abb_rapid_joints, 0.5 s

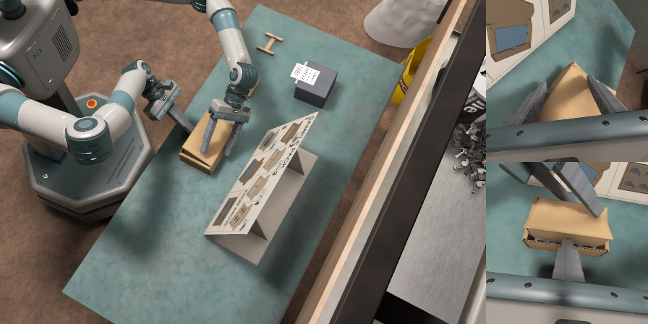R joints 109 10 -114 123 -122 84 124, 593 -6 64, 66 -7 -75, -11 -99 0, 0. L joints 86 24 -88 75 -58 58 -3, 698 -42 62, -7 -71 -70, -66 -49 57, 81. Torso joints 568. Base. Camera 1051 -663 1539, -16 38 -91, 92 39 1
T_ROB_R: MoveAbsJ [108.8,10.3,-113.7,122.9,-122.0,84.4,124.4], vmax, fine, tool0;
T_ROB_R: g_MoveTo 0.0;
T_ROB_L: MoveAbsJ [85.8,23.8,-88.4,75.0,-57.9,58.3,-3.0], vmax, fine, tool0;
T_ROB_L: g_MoveTo 80.6;
Set_torso [568.0];
Set_base [0.0,0.0,0.0];

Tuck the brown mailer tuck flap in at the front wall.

T_ROB_R: MoveAbsJ [108.7,10.7,-113.3,122.4,-120.8,83.7,123.3], vmax, fine, tool0;
T_ROB_R: g_MoveTo 1.4;
T_ROB_L: MoveAbsJ [85.5,23.6,-88.6,74.6,-57.9,58.7,-3.1], vmax, fine, tool0;
T_ROB_L: g_MoveTo 80.2;
